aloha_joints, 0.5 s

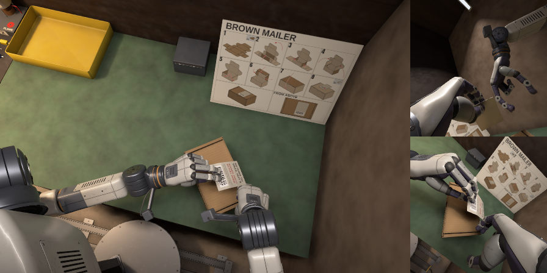R joints 68 27 -77 104 63 -75 21, 484 -4 1044, -14 -19 -97, 56 79 -24, 60, tips 15 9 124, 24 84 125, 6 84 125, -10 40 66, -21 39 59. L joints -25 5 -9 121 143 -13 -133, 461 104 1070, 86 -38 -35, -37 2 -93, 0, tips 15 -41 123, 24 -52 124, 6 -52 125, -11 -43 56, -22 -42 51. Torso joints 843. Base. Camera 357 -27 1871, 15 29 -94, 90 -43 1
[-0.432, 0.090, -0.163, 2.114, 2.491, -0.228, -2.316, 0.00, 0.015, -0.041, 0.123, 0.024, -0.052, 0.124, 0.006, -0.052, 0.125, -0.011, -0.043, 0.056, -0.022, -0.042, 0.051, 1.179, 0.464, -1.353, 1.821, 1.101, -1.304, 0.359, 0.62, 0.015, 0.009, 0.124, 0.024, 0.084, 0.125, 0.006, 0.084, 0.125, -0.010, 0.040, 0.066, -0.021, 0.039, 0.059, 0.843, 0.000, 0.000, 0.000]

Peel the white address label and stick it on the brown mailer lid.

[-0.477, -0.037, -0.112, 2.006, 2.529, -0.367, -2.453, 0.00, 0.016, -0.048, 0.121, 0.023, -0.049, 0.123, 0.006, -0.049, 0.123, -0.010, -0.043, 0.056, -0.021, -0.042, 0.051, 1.178, 0.385, -1.367, 1.750, 1.082, -1.298, 0.361, 0.62, 0.015, 0.009, 0.124, 0.024, 0.084, 0.125, 0.006, 0.084, 0.125, -0.010, 0.040, 0.066, -0.021, 0.039, 0.059, 0.843, 0.000, 0.000, 0.000]
